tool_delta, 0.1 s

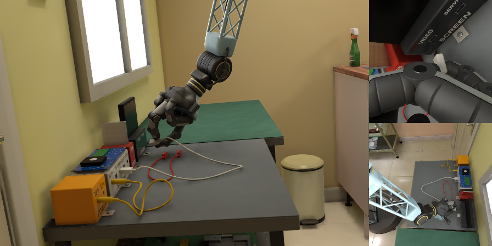R -114 260 1139, -71 67 -20, 50 69 53, 4, tips 0 2 163, 30 -53 59, 0 29 178, -30 -54 58. Camera 1126, -2 20 98, 100 10 0

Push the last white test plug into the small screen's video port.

R503502499516496511496t500509493i500501498m500484496r500501498
